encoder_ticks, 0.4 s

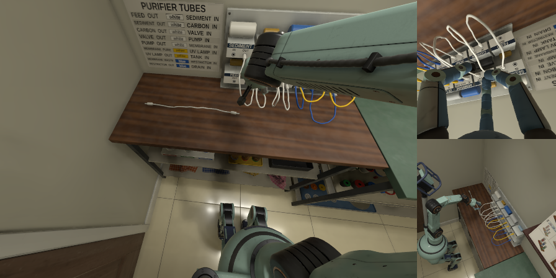R joints -23 -7 118 -66 29 39, 500 100 242, 75 -12 -65, 58 59 57, 18, tips 0 -38 146, 5 1 144, -7 4 146. Torso joints 173. Base. Head 6 60. Camera 45 216 566, 49 5 -87, 10 -100 0
1783,1964,3391,1301,2381,2494,18,0,-38,146,5,1,144,-7,4,146,173,0,0,2048,2112,2734

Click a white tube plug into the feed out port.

1682,2171,3092,1619,2708,2454,15,0,-38,146,3,2,144,-3,3,144,173,0,0,2048,2112,2733
